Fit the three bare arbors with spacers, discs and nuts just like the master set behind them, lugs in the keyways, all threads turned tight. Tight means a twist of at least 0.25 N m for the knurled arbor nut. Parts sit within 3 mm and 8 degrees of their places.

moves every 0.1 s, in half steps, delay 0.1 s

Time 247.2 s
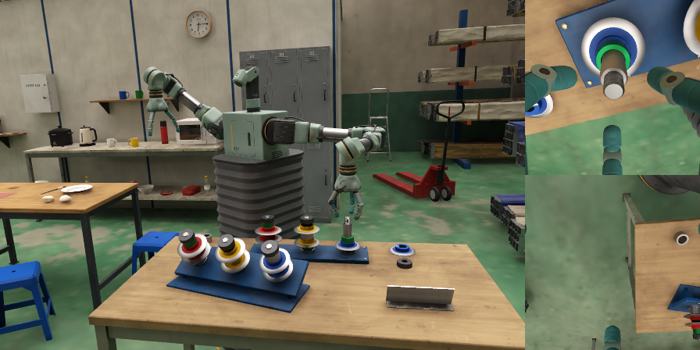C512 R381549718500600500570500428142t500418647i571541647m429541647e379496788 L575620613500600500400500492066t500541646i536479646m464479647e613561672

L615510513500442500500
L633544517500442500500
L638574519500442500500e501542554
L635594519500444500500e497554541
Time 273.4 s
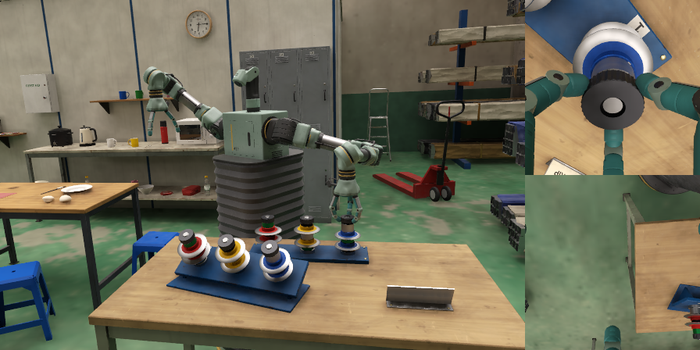C512 R381549719500600500570500428142t500418647i571541647m429541647e379495789 L574626613500600500548500588045t500530645i526485645m472485646e609578672

L501502501500640500500
L500502503500642500500e510452498
L499502501500642500500
L499502501500642500500
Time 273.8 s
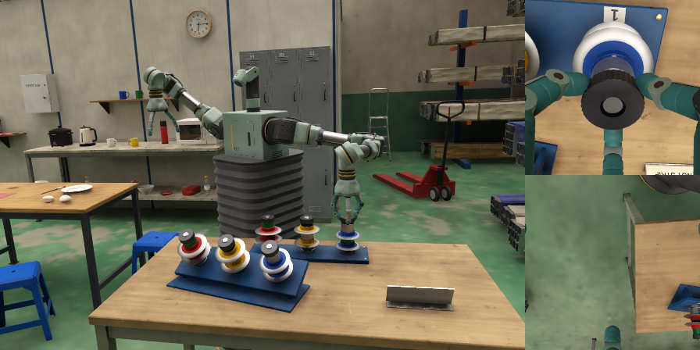C512 R381549719500600500570500428142t500418647i571541647m429541647e379495788 L574626613500600500596500529045t500530645i526485645m472485646e611569672

L499502501500642500500e506452494
L499500501501642501500
L499500501501642501500e501456490
L499500501500642500500
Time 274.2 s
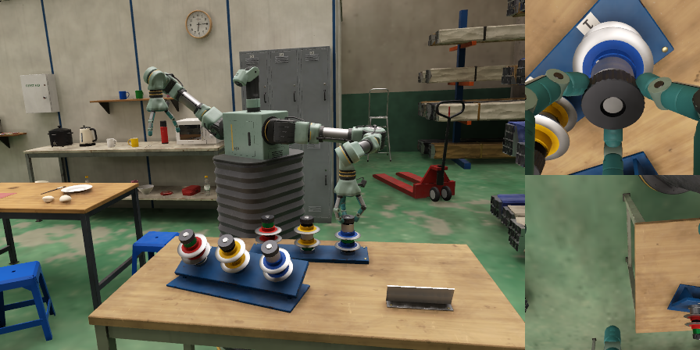C512 R382549719500600500570500428142t500418647i571541647m429541647e379495788 L574626613500600500588500452045t500530645i526485645m473485646e612561671

L497500503500642500500e501456493
L497500503500642500500
L497500503500642500500e497460489
L497500503500642500500
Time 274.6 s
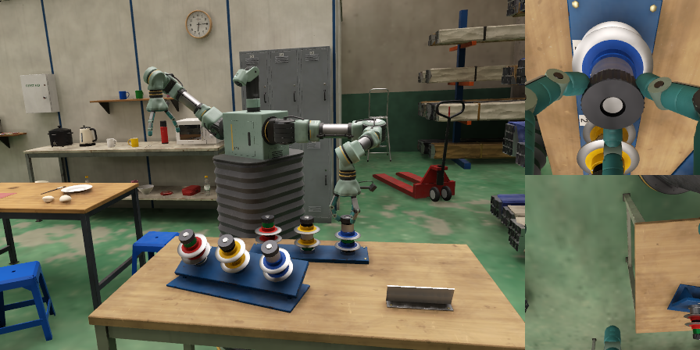C512 R382549718500600500570500428142t500418647i571541647m429541647e379495788 L574626612500600500527500404045t500530645i526485645m473485645e612554670

L497500503500642500500e497464492
L497500503500642500500
L499500504500642500500e494466489
L499500504500642500500
